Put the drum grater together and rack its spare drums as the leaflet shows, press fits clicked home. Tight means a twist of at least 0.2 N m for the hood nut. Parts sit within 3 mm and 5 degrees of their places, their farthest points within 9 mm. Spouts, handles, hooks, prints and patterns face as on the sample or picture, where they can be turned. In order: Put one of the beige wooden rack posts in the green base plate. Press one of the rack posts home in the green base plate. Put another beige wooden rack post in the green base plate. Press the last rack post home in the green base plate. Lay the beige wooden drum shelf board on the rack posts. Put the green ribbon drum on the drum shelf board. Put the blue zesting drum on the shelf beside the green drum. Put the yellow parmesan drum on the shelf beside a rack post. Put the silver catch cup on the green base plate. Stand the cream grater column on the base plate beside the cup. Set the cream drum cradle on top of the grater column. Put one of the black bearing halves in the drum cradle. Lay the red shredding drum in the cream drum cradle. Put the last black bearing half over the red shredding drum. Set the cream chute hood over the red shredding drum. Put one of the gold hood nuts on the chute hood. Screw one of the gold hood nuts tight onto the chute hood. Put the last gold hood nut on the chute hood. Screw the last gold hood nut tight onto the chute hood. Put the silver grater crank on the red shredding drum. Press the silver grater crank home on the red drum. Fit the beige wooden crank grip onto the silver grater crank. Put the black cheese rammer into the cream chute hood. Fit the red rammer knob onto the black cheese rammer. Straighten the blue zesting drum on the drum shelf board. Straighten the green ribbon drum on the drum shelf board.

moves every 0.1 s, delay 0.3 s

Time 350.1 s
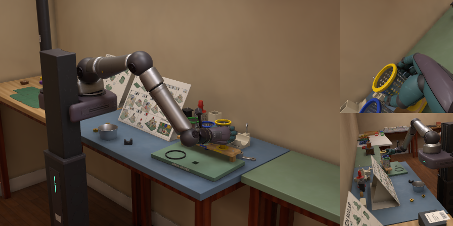C519 R558686717521525595598496479056t515508625i521579626m504579625r488578621l472589609e470608695

hold
hold
hold
R499500500
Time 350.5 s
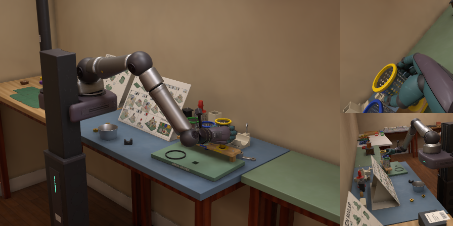C519 R558685717522520596598498478056t515508625i521579626m504579625r488578621l472589609e470609694

R500502500
R500504501t502531496m500489497
R500506501
R499506501
R499506501
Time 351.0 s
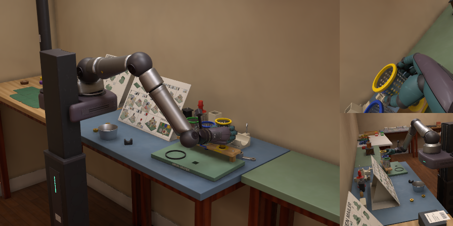C519 R558685716522519596598499478056t515508625i521579626m504579625r488578621l472589609e470610694

R499506501
R499507501
R499507500
R499507500
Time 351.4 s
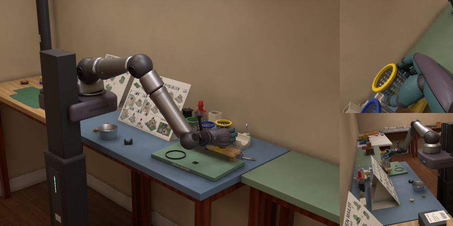C519 R558688717522519596598499478056t516508625i521579626m504579625r488577621l472589609e471612694

R499507500
R499507501
R499507501
R499507501
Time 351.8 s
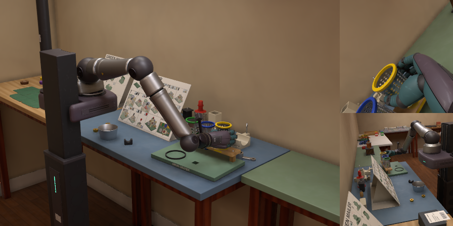C519 R558690717522519596598499478056t516508625i521579626m504579625r488577621l472589609e471614693

R499506500
R499506500
hold
R499502501
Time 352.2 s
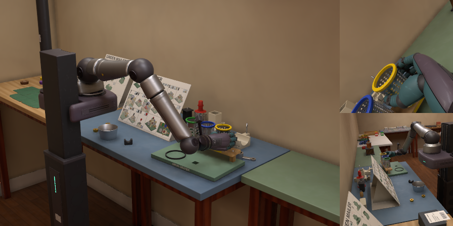C519 R558693717522519596598499478056t516508625i521579626m504579625r488577621l472589609e472616693

hold
hold
Rt500516499i499492499m500494499r500499500
Rt499500500i500499500m500500501r500500501
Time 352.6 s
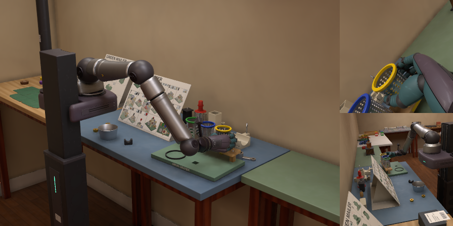C519 R558694717522519596598498478056t517508625i521578626m504579625r488577621l472589609e472617693

Rt500498500i500502500m500502500r500502500l500502499
Rt500497500i500504500m500504500r500504500l500504499
Rt499492500i500514500m500513500r500514500l500508497
Rm500511500l500505498
Rt499498500i500508500r499509500l501500500
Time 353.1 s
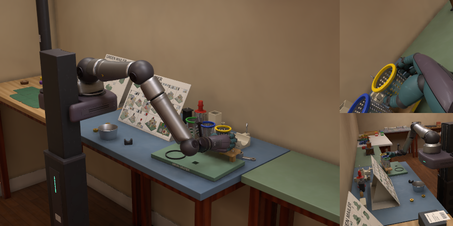C519 R558694717522519596598499478061t517505625i521580626m504580625r488578621l472590609e472617693

Rt499503500l500498501
Ri500499500
hold
hold
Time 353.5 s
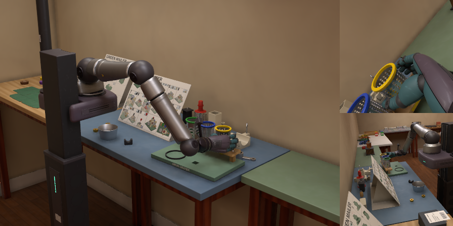C519 R558694717522519596598499478079t516499625i521593626m504592625r488592622l472595607e472617693

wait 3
R499499498
R498497495
R497496490
R495495483
R494495478
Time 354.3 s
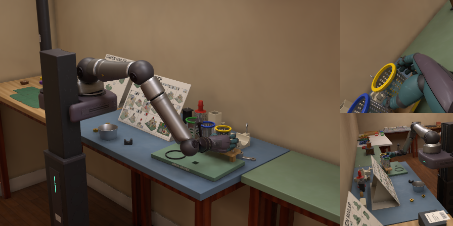C519 R558694716522519596598499478076t515501625i521592626m504592625r487592622l472594608e472617693

R493495474
R494495477
R495496481
R496497488
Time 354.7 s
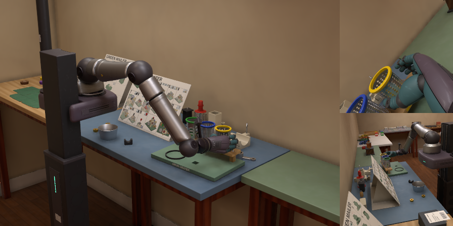C519 R557693710522519596598499478076t515501625i521592626m504592625r487592622l472594608e470617691

hold
hold
hold
hold
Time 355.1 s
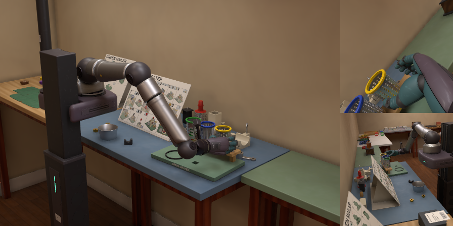C519 R556692704522519596598499478076t515501625i521592626m504592625r487592622l472594608e469618690

Rt500499500i500502499
Rt500490498i500512496m500507498r500503500l500501500
Rt499477494i500526490m500520494r500514497l500507497
Rt500469486i500529486m500527490r500526491l499516491
Rt500472483i500526485m500525488r500528488l498523484
Rm500520488r500524487l498522483
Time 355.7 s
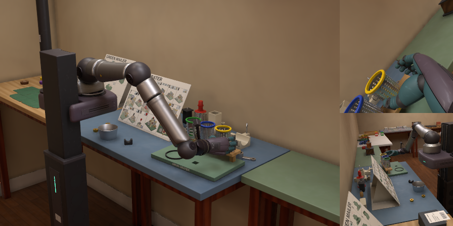C519 R556692704522519596598499478086t515496624i521599623m504596624r487594622l472594608e469618690

Rr500515490l498518483
hold
Rl499505494
R499496501500501500500t500508507i500488510m500489510r500489510l502495505
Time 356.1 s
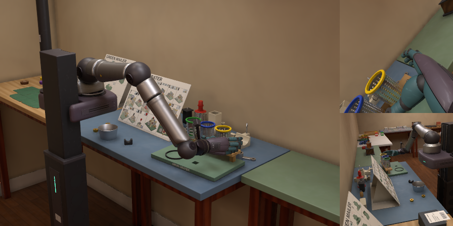C519 R556692704522519596598499478096t515464607i521629607m504627610r487626608l471617592e469618690

R499492501501502501500t500510509i500496504m500497503r500494505l501496505
R499483501501506504500t500508505i500496502m500498500r500494504l501496505
R498473500501509508500t500501501i500495504m500495504r500495503l501497503
R496464502502513511500t500499500i500495504m500496504l501496504
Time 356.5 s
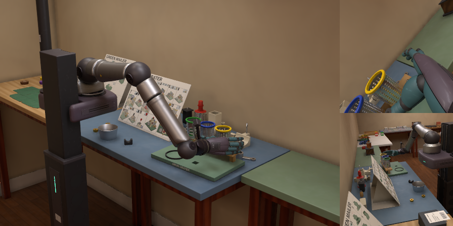C519 R556691704522519596597499478096t515467610i521625612m504625613r487626610l470622587e468617690

R492460505502516513500l501496504
R486464511502517514500t500502501i500498502m500497502e483434518
R478473517502518515500t500503502
R471483524502518515500t500504502i500498501m500499500
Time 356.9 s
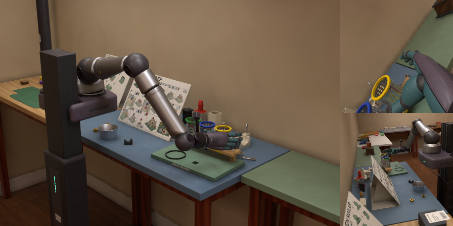C519 R556683705531520593594508467096t515472614i521620616m504621616r487620613l472617592e465602692

R464491529503518515500t500509504i500494502m500496501
R460496533502517515500t500501500i500500499m500499500
R459498535502517515500i500502499
R459499536502517515500i500503499
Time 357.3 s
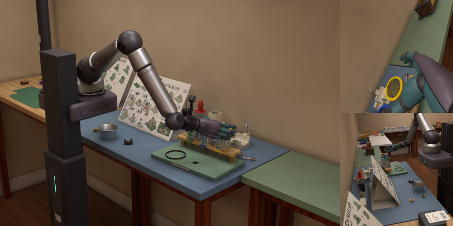C519 R550674710546524586583524449096t515475616i521617617m504619617r487619614l472615594e458582699

R459499536503517515500m500501500
R458499536503517515500
R458499535502518515500
R459499535502518515500
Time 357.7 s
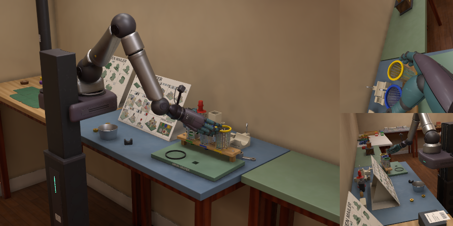C519 R537674720558530576566538435096t515476616i521618617m504618618r487619614l472615594e453569708

R460499535502518515500
R464499532502516513500
R470499526502513511500
R476500520502510509500e493485546
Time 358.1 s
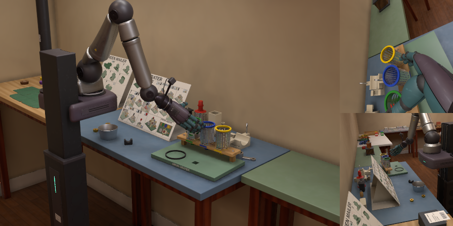C519 R524674731566539564544549425096t515476616i521618617m504618618r487619614l472615594e450558724

R480500516501509507500e497488555
R482499515501508506500e498491565
R483498516501508506500e495493568
R483498516501508506500e490495566
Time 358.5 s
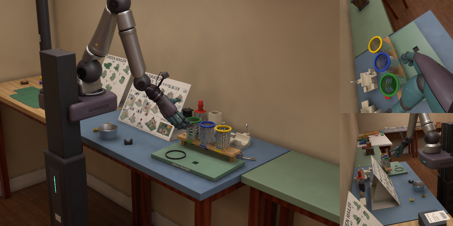C519 R515674739570546555525556421096t515476616i521618617m504618618r487619614l472615594e448552740

R482498517501508507500e485497562
R482498516501508507500e480498556
R480499518501509507500e475499553
R478500519501511508500e470500550
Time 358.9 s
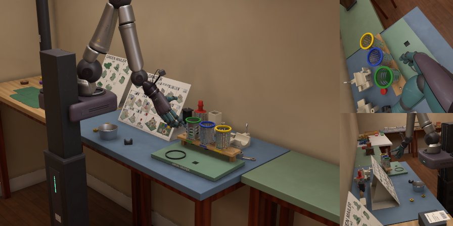C519 R509674744571551549514558420096t515476616i521618617m504618618r487619614l472615594e445550761

R477500522502512509500e466500545
R474504524502513511500e464501540
R471509527502515512500e466502534
R468515528502516513500
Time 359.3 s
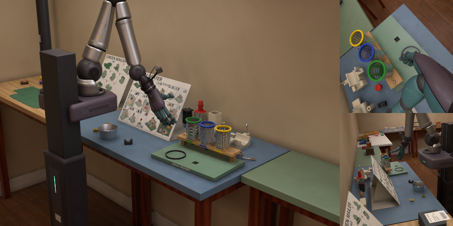C519 R503674750571556542500560420096t515476616i521618617m504618618r487619614l472615594e436550778

R468519529502517514500
R469523528502517514500
R470525528502517515500
R471524526502516514500
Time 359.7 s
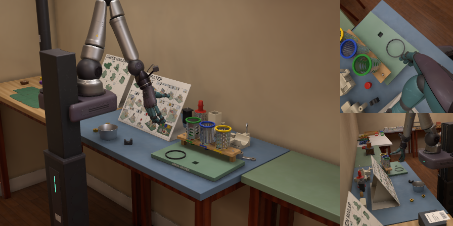C519 R493678758569565531478560423096t515476616i521618617m504618618r487619614l472615594e427551788

R474522524503515513500
R479517519502512510500
R485512513502509507500
R491507507501505505500
